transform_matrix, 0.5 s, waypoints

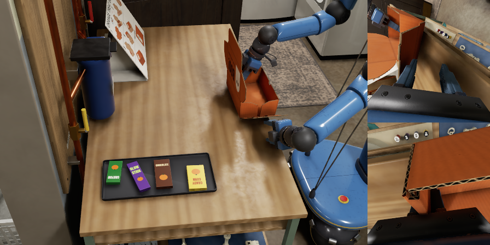R 573 -109 801, 42 1 -91, -3 100 0, 13. L 544 245 825, 17 -82 -55, -10 54 -84, 52. Base. Camera 992 1335 1822, -10 -76 -65, -99 12 1
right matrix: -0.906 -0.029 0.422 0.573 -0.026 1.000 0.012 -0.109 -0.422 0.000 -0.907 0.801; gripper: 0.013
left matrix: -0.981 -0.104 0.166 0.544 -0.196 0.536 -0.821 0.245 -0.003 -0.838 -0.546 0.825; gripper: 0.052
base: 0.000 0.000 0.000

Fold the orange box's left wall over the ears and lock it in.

right matrix: -0.897 -0.030 0.441 0.573 -0.027 1.000 0.013 -0.110 -0.441 0.000 -0.897 0.796; gripper: 0.004
left matrix: -0.981 -0.105 0.165 0.544 -0.196 0.536 -0.821 0.220 -0.002 -0.838 -0.546 0.841
base: -0.001 0.000 0.000
